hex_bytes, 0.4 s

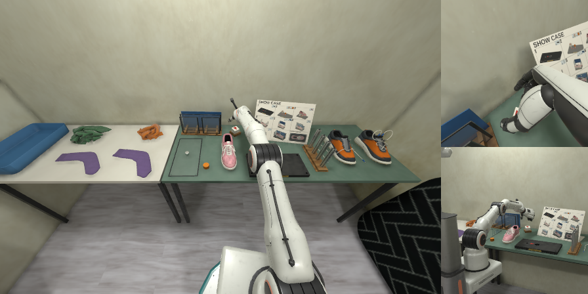R 121 611 989, -41 71 57, 81 0 58, 62, tips 22 8 177, 22 121 178, 9 62 106, -14 57 94, -30 55 85. Base. Camera 763, 0 68 73, 100 0 0

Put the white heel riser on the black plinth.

6447F39BF800800800A9A7FF8537FF8017BA800800800800800800800800800800800800800
